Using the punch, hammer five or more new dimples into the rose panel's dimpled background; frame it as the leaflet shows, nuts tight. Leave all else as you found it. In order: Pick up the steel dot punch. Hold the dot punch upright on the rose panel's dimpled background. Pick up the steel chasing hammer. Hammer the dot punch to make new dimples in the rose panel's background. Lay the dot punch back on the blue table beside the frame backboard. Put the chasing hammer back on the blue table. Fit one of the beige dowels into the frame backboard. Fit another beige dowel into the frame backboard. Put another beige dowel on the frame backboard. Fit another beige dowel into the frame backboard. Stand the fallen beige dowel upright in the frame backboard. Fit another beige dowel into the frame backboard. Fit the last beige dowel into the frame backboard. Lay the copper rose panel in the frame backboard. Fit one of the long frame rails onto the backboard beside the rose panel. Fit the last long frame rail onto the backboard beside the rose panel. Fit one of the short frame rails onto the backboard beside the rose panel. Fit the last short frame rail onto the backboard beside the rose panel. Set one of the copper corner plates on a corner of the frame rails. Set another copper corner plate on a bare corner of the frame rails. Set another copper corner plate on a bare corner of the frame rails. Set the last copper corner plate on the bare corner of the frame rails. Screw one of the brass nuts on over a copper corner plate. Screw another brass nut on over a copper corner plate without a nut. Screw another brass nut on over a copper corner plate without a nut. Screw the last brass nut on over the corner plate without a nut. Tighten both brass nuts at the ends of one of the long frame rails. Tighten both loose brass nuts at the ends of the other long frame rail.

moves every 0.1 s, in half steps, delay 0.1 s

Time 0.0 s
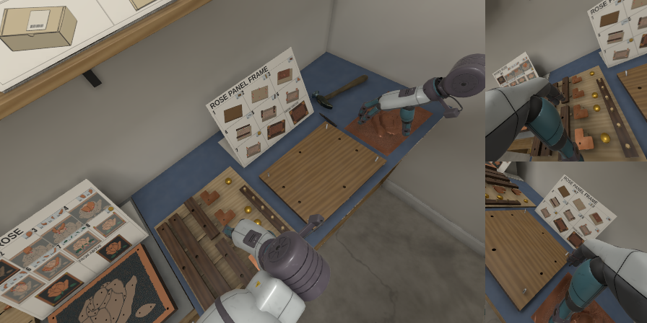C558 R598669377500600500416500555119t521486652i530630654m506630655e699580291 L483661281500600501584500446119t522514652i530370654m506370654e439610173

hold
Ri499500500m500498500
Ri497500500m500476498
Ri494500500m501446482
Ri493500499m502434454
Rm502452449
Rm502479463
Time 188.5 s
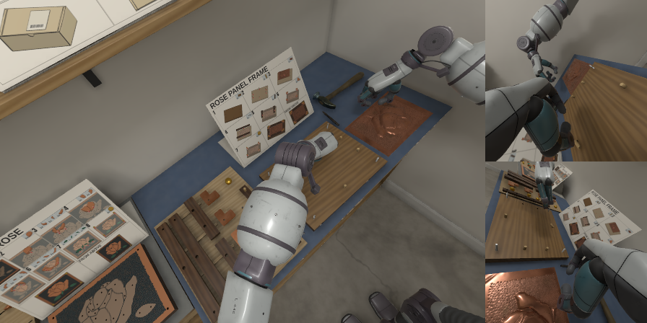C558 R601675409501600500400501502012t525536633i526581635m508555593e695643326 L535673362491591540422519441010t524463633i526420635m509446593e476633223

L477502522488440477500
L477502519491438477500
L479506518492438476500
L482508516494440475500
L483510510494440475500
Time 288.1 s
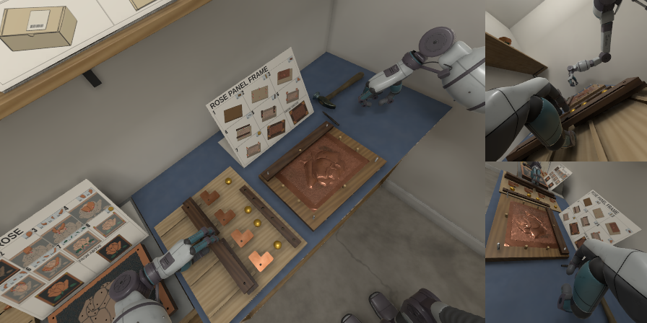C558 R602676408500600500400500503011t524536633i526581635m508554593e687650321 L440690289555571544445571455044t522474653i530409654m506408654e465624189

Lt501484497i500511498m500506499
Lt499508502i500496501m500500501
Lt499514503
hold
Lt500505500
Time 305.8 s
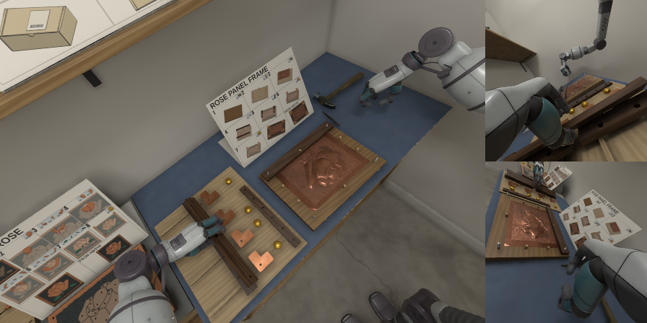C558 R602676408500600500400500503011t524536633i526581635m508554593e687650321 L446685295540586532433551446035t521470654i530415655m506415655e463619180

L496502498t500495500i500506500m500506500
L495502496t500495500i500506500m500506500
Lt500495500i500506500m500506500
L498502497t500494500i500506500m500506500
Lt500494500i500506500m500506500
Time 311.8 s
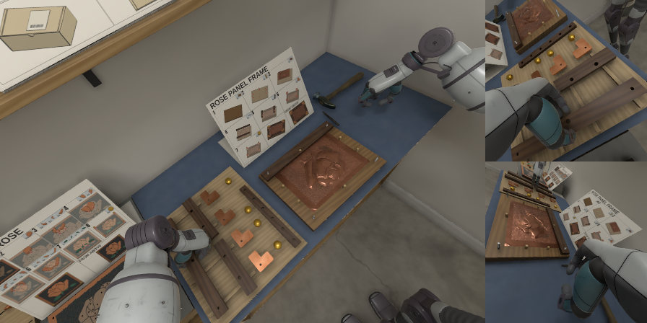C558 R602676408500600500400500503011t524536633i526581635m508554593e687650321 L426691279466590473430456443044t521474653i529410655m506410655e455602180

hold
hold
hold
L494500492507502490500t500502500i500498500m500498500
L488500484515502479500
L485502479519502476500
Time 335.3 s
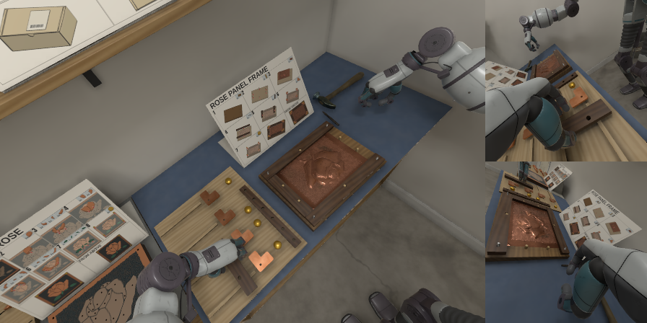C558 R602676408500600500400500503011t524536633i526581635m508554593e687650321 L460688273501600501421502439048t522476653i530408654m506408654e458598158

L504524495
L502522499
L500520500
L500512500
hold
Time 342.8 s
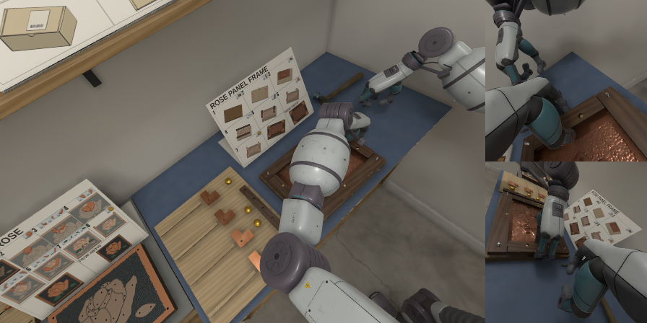C558 R602676408500600500400500503011t524536633i526581635m508554593e687650321 L576692380501600502421502438038t521471653i530413654m505413654e506636264

Lt500503500i500497500m500497500
L500502500502500499500t500504500i500496500m500496499
Lt501504500i500498500
Lt501504500m500499500
L500498500i500501500
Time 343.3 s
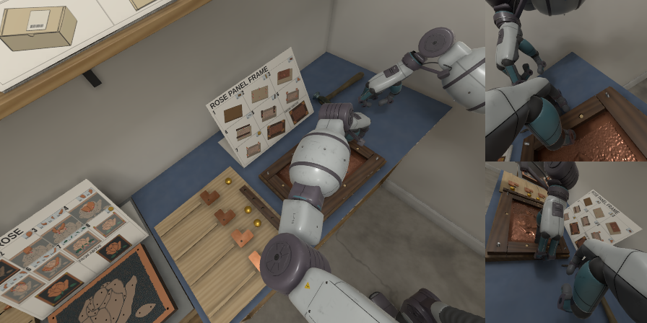C558 R602676408500600500400500503011t524536633i526581635m508554593e687650321 L576692380502600502421502438044t522474653i530409654m505409654e506636263

L500476500t500503500
L496448498t500503500i500499500m500498500
L473434487499494498500t500505500i500494500m500494500
L444440471499484496500t500508500i500490500m500491500
L414460457500476493500t500509500i500489500m500490500e430494432
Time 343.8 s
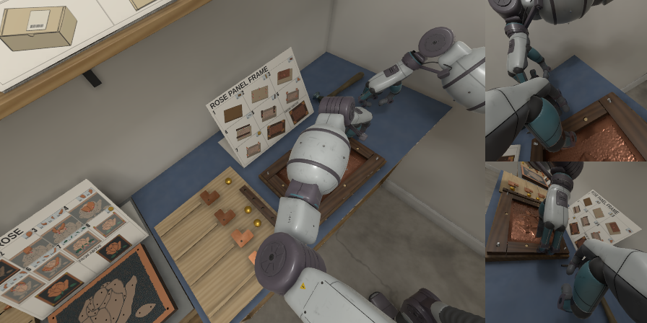C558 R602676409500600500400500503011t524536633i526581635m508554593e687650321 L572681378502600502423503436053t522479653i530406654m505405654e498633260

L395478445500470493500
L386484442498468494500
L389490443498466494500
L390490444498464494500
L389492443496464495500
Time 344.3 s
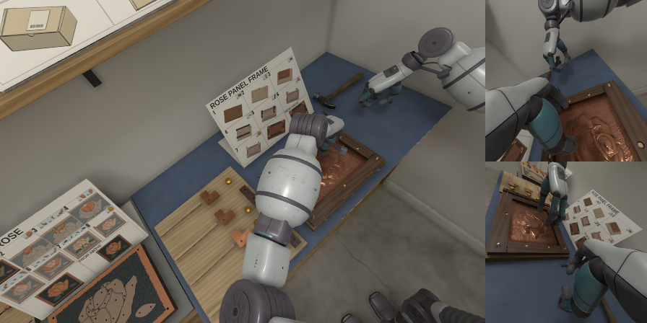C558 R601676408500600500400500503011t524536633i526581635m508554593e687650321 L544675363507600504446507416069t522487653i530397654m505397654e481634234

L387494441496464498500
L387496441496462498500
L389498443496462498500
L390500444497460500500
L390502444497460500500e470478415
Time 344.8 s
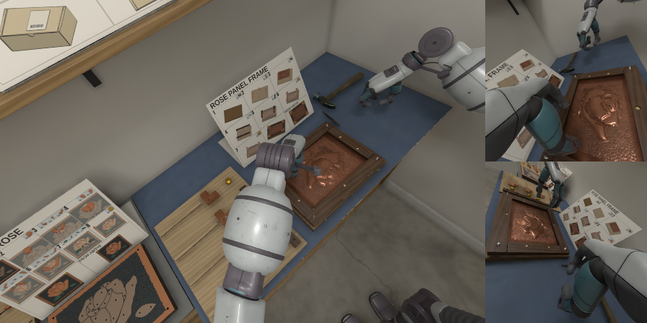C558 R601676408500600500400500503011t524536633i526581635m508554593e687650321 L513673348509600504479506402070t522487653i530397654m505397654e470631209

L390504441496460501500
L389504443497458502500
L389506443497458502500
L390508441495458504500
L391510443496456505500
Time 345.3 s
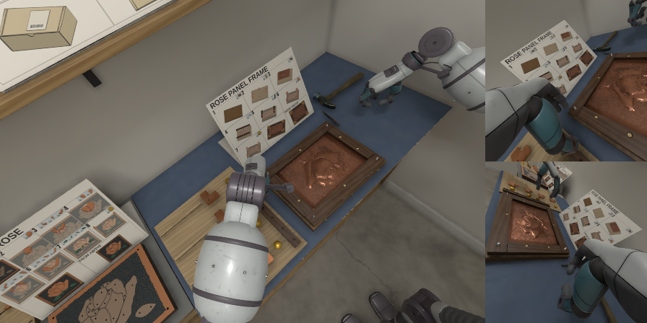C558 R602676408500600500400500503011t524536633i526581635m508554593e687650321 L483674332507600504518503402070t522487653i530397654m505397654e465625188

L391514443498456507500
L391516443496456508500e494484455
L393524445494454509500e498488464
L402534450496456508500e506500474
L434548467498472507500e508512484
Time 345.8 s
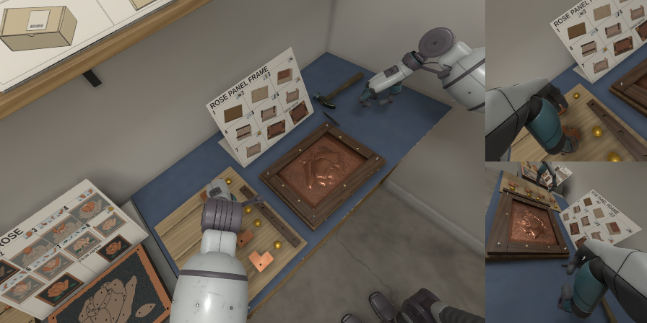C558 R602676408500600500400500503011t524536633i526581635m508554593e687650321 L453679316500600503557502418070t522487653i530397654m505397654e465622176

L470560482498490504500e511518495
L492542496
hold
hold
hold
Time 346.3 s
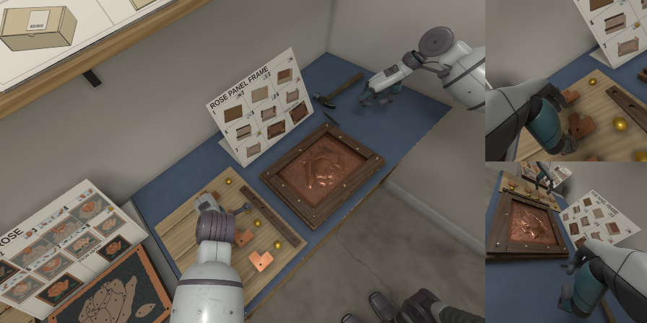C558 R602676408500600500400500503011t524536633i526581635m508554593e687650321 L446687313498600502563503423070t522487653i530397654m505397654e466624175

L508512507
L514526512
L514530509
L508524507
L504520502
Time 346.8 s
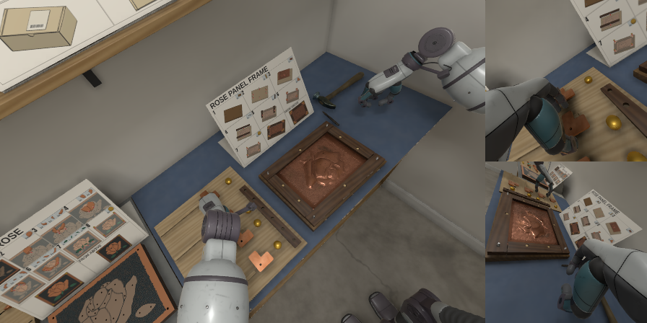C558 R602676408500600500400500503011t524536633i526581635m508554593e687650321 L449692315498600502563503423070t522487653i530397654m505397654e468628178

L502518499
L499510498
hold
L500504500t499500501
Lt499496500i500502500m500502500
Lt499494500i500506500m500505500
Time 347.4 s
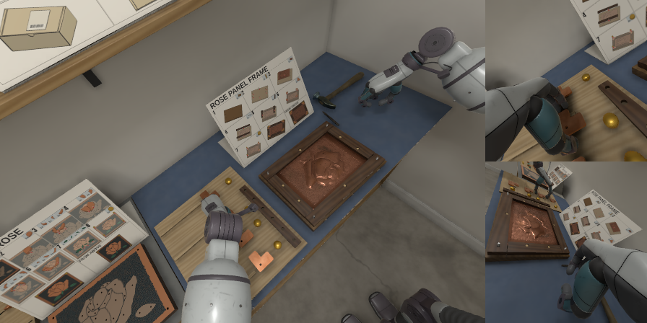C558 R602676408500600500400500503011t524536633i526581635m508554593e687650321 L449695315498600502563503423070t522487653i530397654m505397654e469629178

Lt500492500i500509500m500508500
Lt500495500i500505500m500505500
Lt500495500i500505500m500505500
Lm500504500
Lt500495500
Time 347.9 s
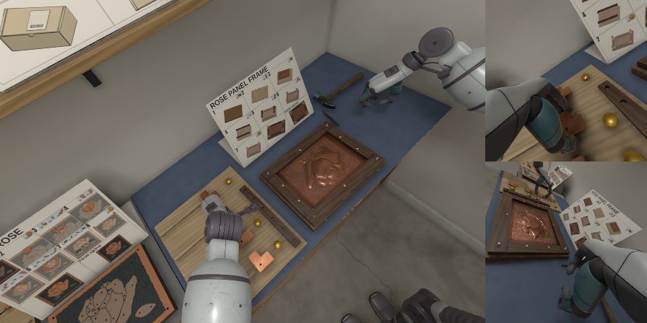C558 R602676408500600500400500503011t524536633i526581635m508554593e687650321 L449695315498600502563502423059t521484653i530406655m505405654e469629178

Lt500494500i500503500m501500500
Lt501486499i499507499m501502499
Lt501480498i499510499m500504499
Li500509498
Lt501480497i500512498m500507499
hold
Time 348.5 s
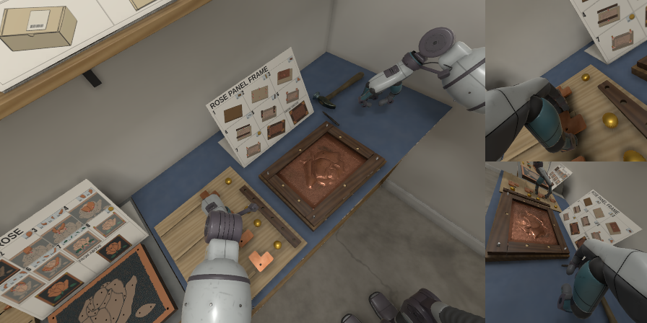C558 R602676408500600500400500503011t524536633i526581635m508554593e687650321 L449695315498600502563502423055t521482653i530407654m506406654e469629178

hold
L497496500
L498486501
L500472500
L500460500
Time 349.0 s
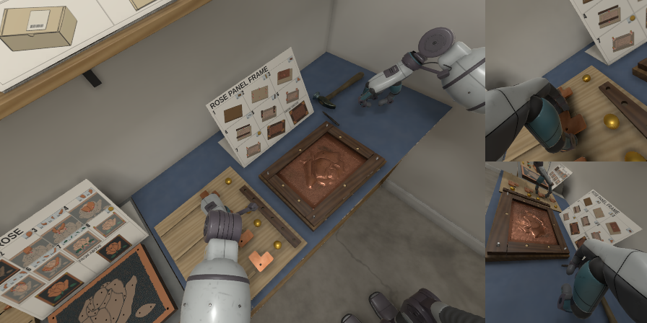C558 R601676408500600500400500503011t524536633i526581635m508554593e687650321 L449692315498600502563503423055t521482653i530407654m506407654e468628178

L504440502
L510428507500504500500
L528438524500526500500e479470513
L548464539497548500500e479472523
L558480549497558500500
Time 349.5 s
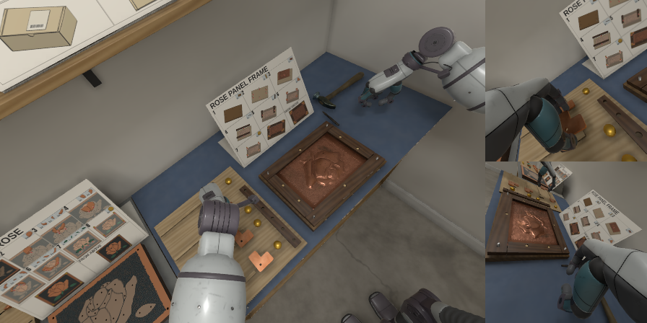C558 R602676408500600500400500503011t524536633i526581635m508554593e687650321 L455677319498600502548503412055t521482653i530407655m506407654e464621180

L563490553499562498500
L565494554500562497500
L565496554500562497500
L565498554499562498500
L565500554499560498500
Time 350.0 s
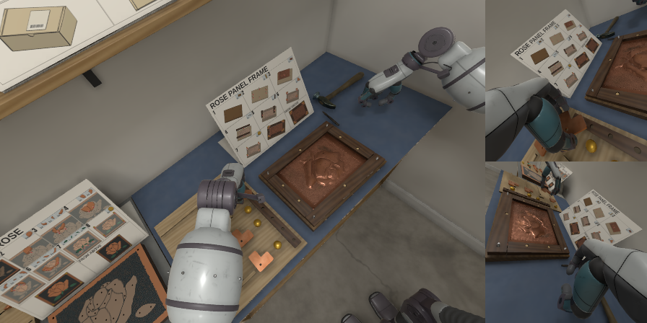C558 R602676408500600500400500503011t524536633i526581635m508554593e687650321 L472676333499600501492501400055t521482653i530407655m506407654e462620194

L565502554499560498500
L566504553499562498500
L566506553499562498500
L563510553500560500500
L561516550500556500500
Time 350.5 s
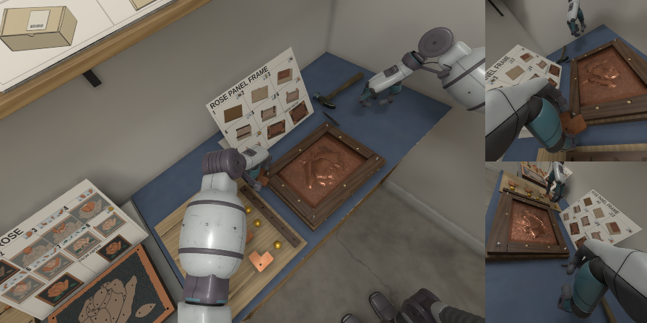C558 R602676408500600500400500503011t524536633i526581635m508554593e687650321 L490677348499600501439500420055t521482653i530407655m506407654e466622217

L552524544499550498500
L533536528499532498500
L513542511
L503530500
hold
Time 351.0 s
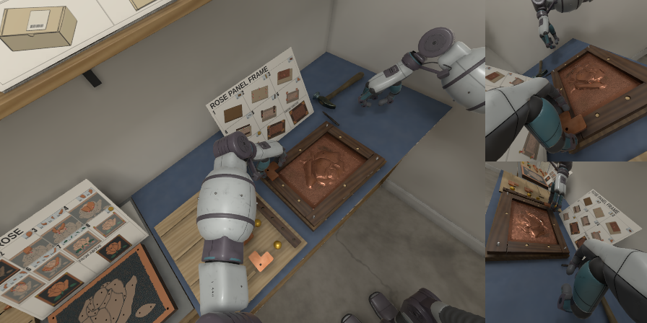C558 R602676408500600500400500503011t524536633i526581635m508554593e687650321 L497686354500600500422500438055t521482653i530407655m506407654e473626229

hold
hold
hold
hold
L497500500499502498500
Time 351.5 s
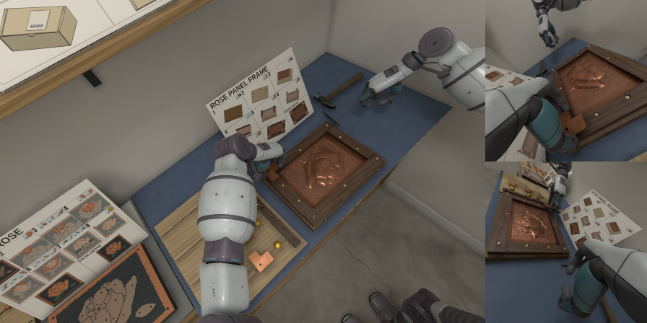C558 R602676408500600500400500503011t524536633i526581635m508554593e687650321 L498686354500600500422500437055t521482653i530407655m506407654e473626229

L497504500496502498500
L498510501
L500514500
hold
L500502500
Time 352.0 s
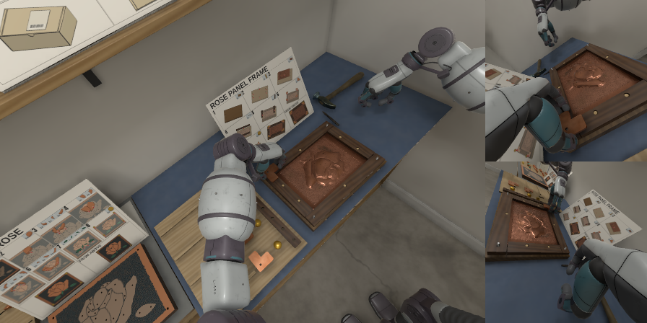C558 R602676408500600500400500503011t524536633i526581635m508554593e687650321 L497688354501600498421500438055t521482653i530407655m506407654e474627231

hold
hold
L500502500
L500504500t502485499i500509499m500505499
Lt501495500i500503500m500502500
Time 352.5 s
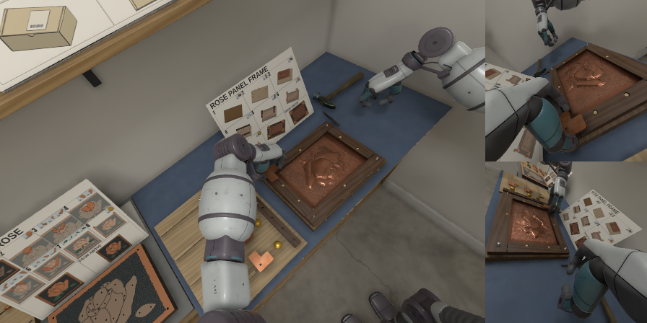C558 R602676408500600500400500503011t524536633i526581635m508554593e687650321 L497688354501600499421500438055t521482653i530407655m506407654e474627231

Lt500501500i500499500m500499500
hold
Lt499500500i500499500m500499500
Lt499500500i500499500m500498500
Lt500502500i500497500m500496500
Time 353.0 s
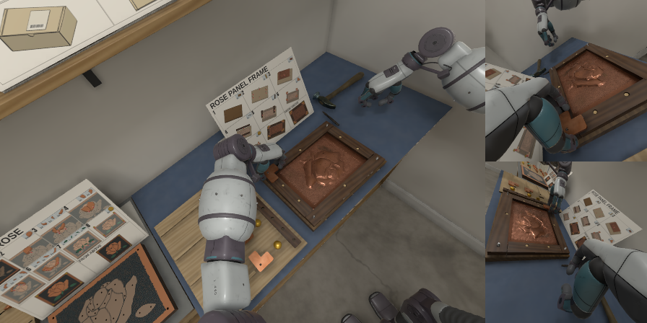C558 R602676408500600500400500503011t524536633i526581635m508554593e687650321 L497688354501600499421500438059t521485653i530406655m506405654e474627231

Lt500505500i500491500m500491500
Lt500503500i500490500m500490500
Lt500501500i500491500m500492500
L500498500t500499500i500497500m500495500
L500478500i500501500e490486500
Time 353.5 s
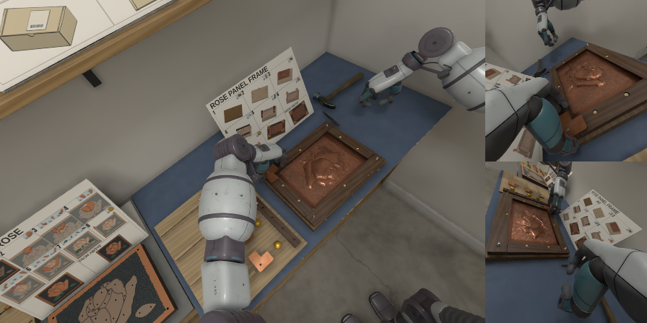C558 R602676408500600500400500503011t524536633i526581635m508554593e687650321 L497688354501600499421500438072t521487653i530395655m506395654e474627231

L494456499m500499500
L463450490m500502500
L428464476
L398476468502498499500
L385486468m500501500
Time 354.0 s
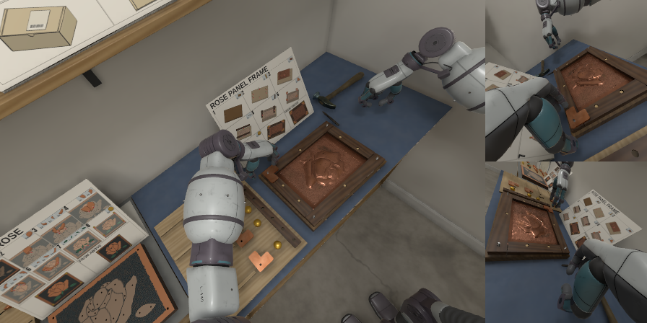C558 R602676408500600500400500503011t524536633i526581635m508554593e687650321 L484678350501600499422500438070t521487653i530397655m506396654e468621226

L382494465502498499500e479476478
L384498466e480476483
L384502466e485478489
L385510465500498500500e490484497
L385512468e494484505
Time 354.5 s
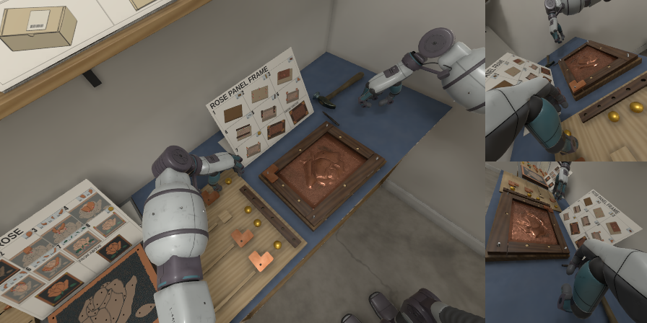C558 R602676408500600500400500503011t524536633i526581635m508554593e687650321 L452678340502600501423502437070t521487653i530397655m506396654e464615222

L395526468501498502500e499488513
L432550478
L469554491
L494542499
hold
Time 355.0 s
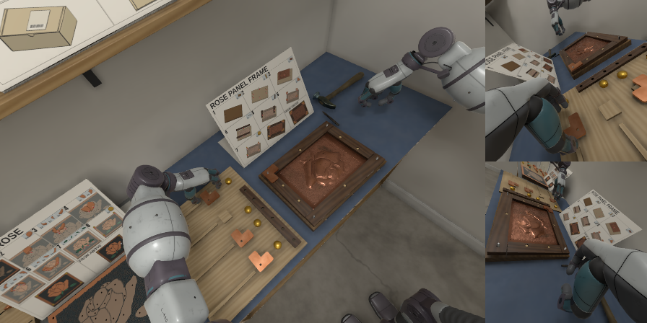C558 R602676408500600500400500503011t524536633i526581635m508554593e687650321 L436688335502600501423503436070t521487653i530397655m506396654e465616227

hold
hold
hold
hold
L506518491
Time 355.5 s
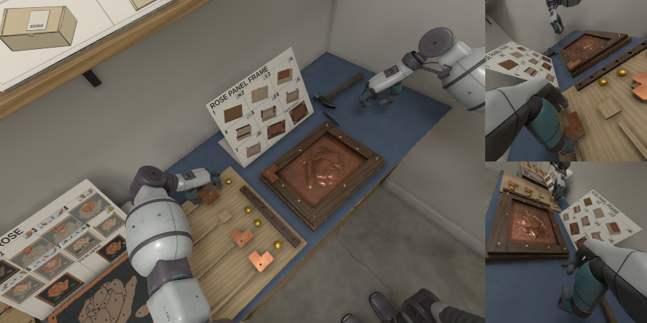C558 R601676408500600500400500503011t524536633i526581635m508554593e687650321 L436688335501600501423502436070t521487653i530397655m506396654e465616227

L513534483500502500500
L511538485
L502524496
L500514500
hold
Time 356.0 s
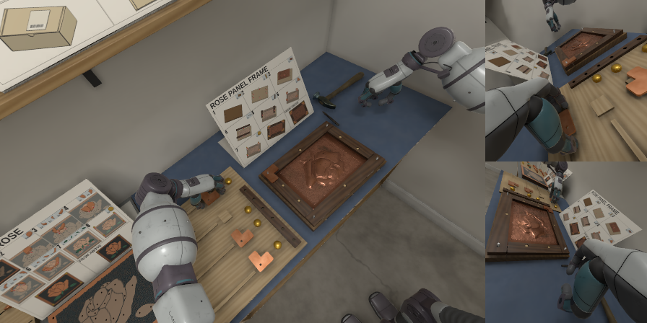C558 R601676408500600500400500503011t524536633i526581635m508554593e687650321 L437695333502600501423502437070t521487653i530397655m506396654e467619225

hold
Lt500498500i500502500m500501500
Lt500495500i500505500m500505500
Lt501491500i500508500m500508500
Lt501489500i500505500m500510500
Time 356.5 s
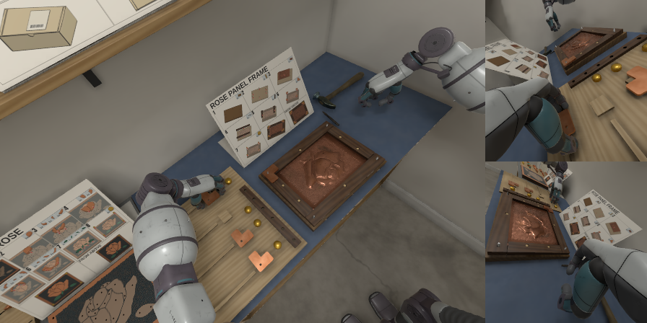C558 R602676408500600500400500503011t524536633i526581635m508554593e687650321 L437695333501600501423502437064t521485653i530401655m506401654e467619225

Lt500496500i500505500m500505500
Lt500501500i500501500m500499500
Lt500494499i500504499m500501499
L500504500t501487498i500508499m500504499
Lt501481498i500511499m500506499
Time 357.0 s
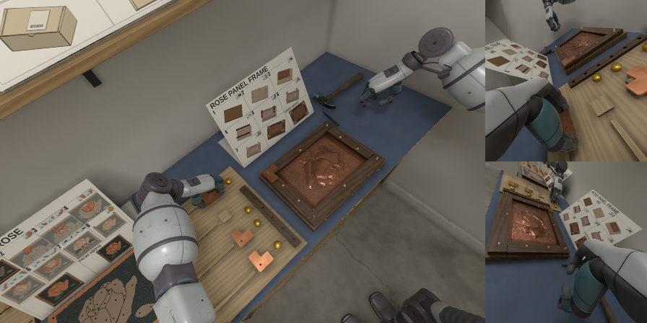C558 R602676408500600500400500503011t524536633i526581635m508554593e687650321 L438695333501600501423502437057t521482653i530405654m506404654e467619225

hold
Lt501481497i499512498m500507499
hold
hold
L501494502i500511498
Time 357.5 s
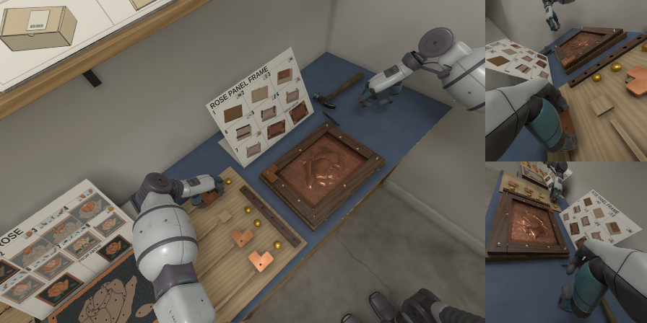C558 R602676408500600500400500503011t524536633i526581635m508554593e687650321 L438695333501600501423501437055t521481653i529406654m506406654e467619225

L501486502
L498474501
L500468500
L500478500
hold
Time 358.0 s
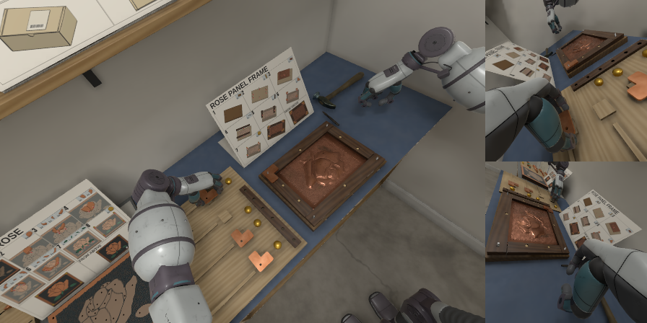C558 R602676408500600500400500503011t524536633i526581635m508554593e687650321 L438689333501600501423502437055t521481653i530406654m505405654e465617223

L500500500
hold
L503494500
L513464501500498500500e487486482
L528436504500494500500e480480465
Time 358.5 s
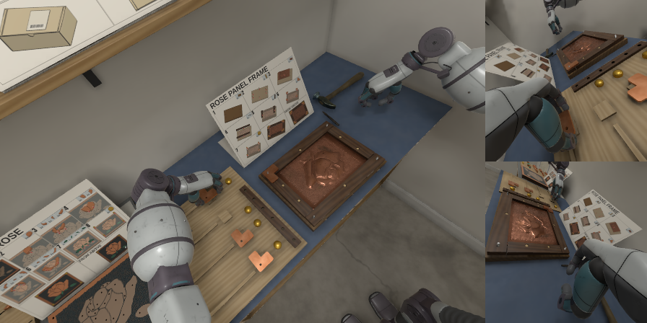C558 R601676408500600500400500503011t524536633i526581635m508554593e687650321 L439687333501600501423502436055t521481653i530406654m505405654e464616222

L563436511500482500500
L603460519500468500500
L623476522500462500500
L625482522502462499500
L625488522502464499500
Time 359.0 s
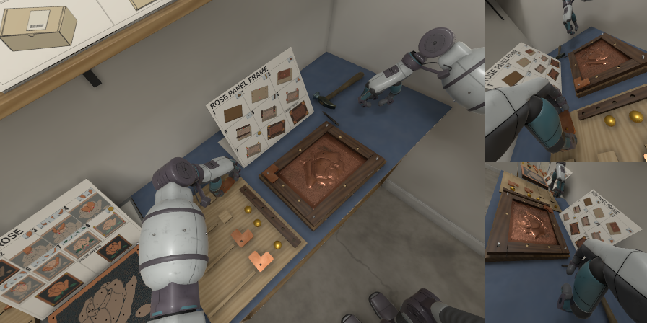C558 R602676408500600500400500503011t524536633i526581635m508554593e687650321 L464675338500600501443501418055t521481653i530406654m505405654e462617208

L625490522502464499500e504512482
L628490523502464499500e509516496
L628492523502464499500
L628496523502464499500
L625498522503464500500
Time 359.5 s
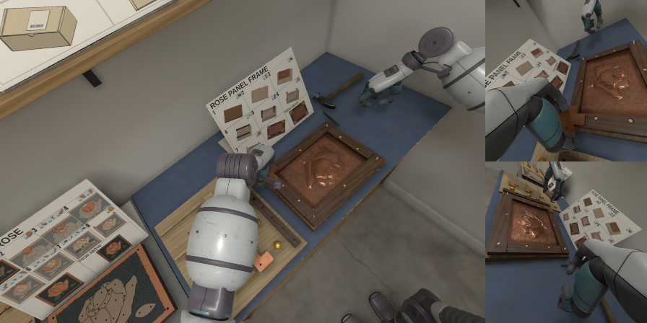C558 R602676408500600500400500503011t524536633i526581635m508554593e687650321 L498673344499600501474501403055t521481653i530406654m505405654e466624209

L627500524501464502500
L625498525500462500500
L627500524500462500500
L625504522501464502500
L625506522501464502500
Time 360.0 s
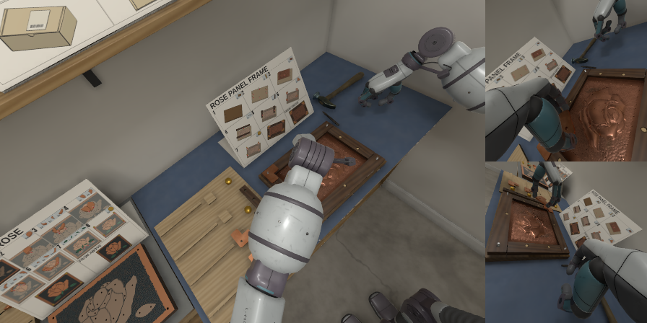C558 R602676408500600500400500503011t524536633i526581635m508554593e687650321 L532673351499600502509502400055t521481653i530406654m505405654e482640223

L627508524498464501500e594556578
L628510523498464501500e602548582
L627512524500464503500e611544580
L625516522500464503500e618540577
L625518522498464501500e626534574
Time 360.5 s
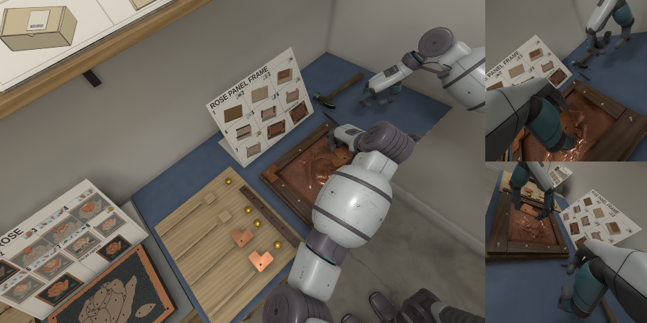C558 R602676408500600500400500503011t524536633i526581635m508554593e687650321 L566676357498600502542502409055t521481653i530406654m505405654e510654243

L625522522498462501500e632528569
L617528521500462503500e628520560
L579538514498476504500
L540542508
L511530502
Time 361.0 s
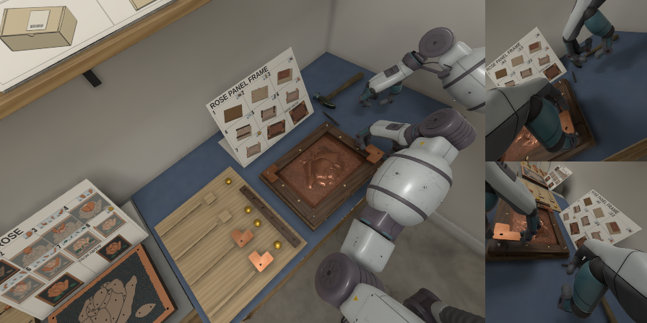C558 R602676409500600500400500503011t524536633i526581635m508554593e687650321 L591684362497600500564502423055t521481653i530406654m505405654e537659255

hold
hold
hold
hold
hold
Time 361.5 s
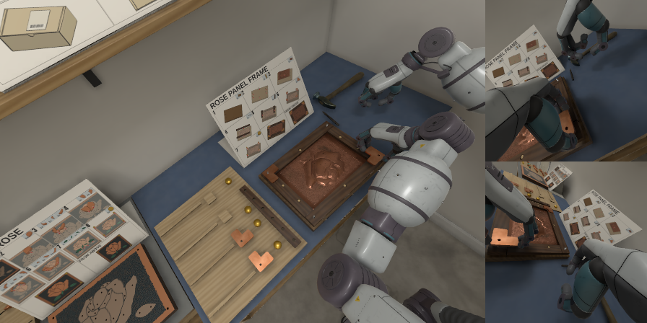C558 R602676408500600500400500503011t524536633i526581635m508554593e687650321 L591685362497600500563502423055t521481653i530406654m505405654e537659255

L500502500
L500504500500500497500
L503506500
L503506500
L502510499
